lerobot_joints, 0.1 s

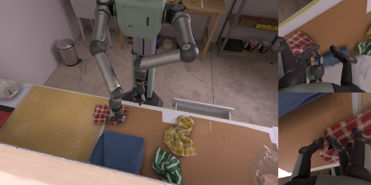R joints 80 -5 -126 45 -57 16 -106, 616 -36 884, 0 -1 -100, -28 -96 1, 0, tips 0 -9 146, 23 78 145, 0 8 148, -23 78 145. L joints 90 19 -117 113 -65 -32 61, 491 75 977, 37 0 -93, 46 87 19, 28, tips 0 24 145, 23 -101 130, 0 -22 147, -23 -102 129. Torso joints 894. Base. Camera 1156 227 1979, -59 -13 -79, -22 98 1
{"right_j1.pos": 80.1, "right_j2.pos": -4.7, "right_j3.pos": -126.0, "right_j4.pos": 44.9, "right_j5.pos": -57.4, "right_j6.pos": 16.0, "right_j7.pos": -106.3, "right_grip.pos": 0, "right_thumb_x.pos": 0.0, "right_thumb_y.pos": -9.3, "right_thumb_z.pos": 146.1, "right_index_x.pos": 23.0, "right_index_y.pos": 78.4, "right_index_z.pos": 144.8, "right_middle_x.pos": 0.0, "right_middle_y.pos": 8.1, "right_middle_z.pos": 148.3, "right_ring_x.pos": -23.0, "right_ring_y.pos": 77.6, "right_ring_z.pos": 145.4, "left_j1.pos": 90.3, "left_j2.pos": 19.5, "left_j3.pos": -117.3, "left_j4.pos": 112.7, "left_j5.pos": -65.2, "left_j6.pos": -31.9, "left_j7.pos": 61.2, "left_grip.pos": 22, "left_thumb_x.pos": 0.0, "left_thumb_y.pos": 23.6, "left_thumb_z.pos": 144.9, "left_index_x.pos": 23.0, "left_index_y.pos": -101.3, "left_index_z.pos": 130.4, "left_middle_x.pos": 0.0, "left_middle_y.pos": -22.3, "left_middle_z.pos": 146.5, "left_ring_x.pos": -23.0, "left_ring_y.pos": -102.4, "left_ring_z.pos": 129.0, "t1.pos": 893.7, "forward.pos": 0.0, "left.pos": 0.0, "turn_left.pos": 0.0}

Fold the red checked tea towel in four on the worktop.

{"right_j1.pos": 80.3, "right_j2.pos": -4.6, "right_j3.pos": -126.1, "right_j4.pos": 45.1, "right_j5.pos": -57.2, "right_j6.pos": 16.3, "right_j7.pos": -106.9, "right_grip.pos": 0, "right_thumb_x.pos": 0.0, "right_thumb_y.pos": 17.4, "right_thumb_z.pos": 130.4, "right_index_x.pos": 23.0, "right_index_y.pos": 77.8, "right_index_z.pos": 145.6, "right_middle_x.pos": 0.0, "right_middle_y.pos": -31.6, "right_middle_z.pos": 121.5, "right_ring_x.pos": -23.0, "right_ring_y.pos": 78.0, "right_ring_z.pos": 145.1, "left_j1.pos": 90.3, "left_j2.pos": 19.5, "left_j3.pos": -117.3, "left_j4.pos": 112.7, "left_j5.pos": -65.2, "left_j6.pos": -31.9, "left_j7.pos": 61.2, "left_grip.pos": 22, "left_thumb_x.pos": 0.0, "left_thumb_y.pos": 24.3, "left_thumb_z.pos": 145.3, "left_index_x.pos": 23.0, "left_index_y.pos": -102.4, "left_index_z.pos": 129.6, "left_middle_x.pos": 0.0, "left_middle_y.pos": -22.5, "left_middle_z.pos": 147.1, "left_ring_x.pos": -23.0, "left_ring_y.pos": -101.9, "left_ring_z.pos": 129.7, "t1.pos": 893.7, "forward.pos": -0.2, "left.pos": 0.0, "turn_left.pos": 0.0}
